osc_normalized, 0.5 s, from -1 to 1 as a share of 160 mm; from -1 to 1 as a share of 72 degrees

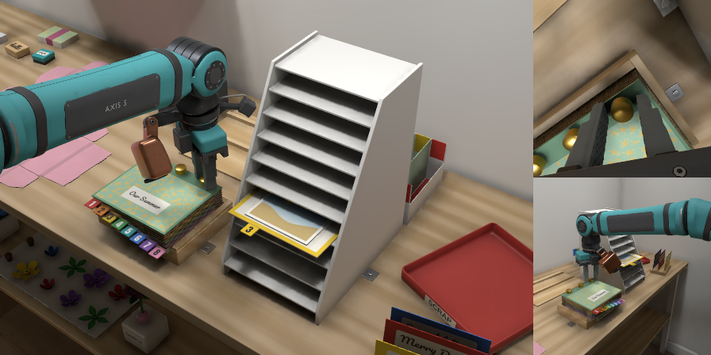R 825 -143 97, 0 0 -100, -55 -84 0, 29. Base. Camera -3 -709 884, 69 37 -62, 46 -89 -2

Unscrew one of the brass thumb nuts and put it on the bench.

[0.002, 0.000, 0.003, 0.004, -0.001, -0.827, 0.53, 0.000, 0.000, 0.000]
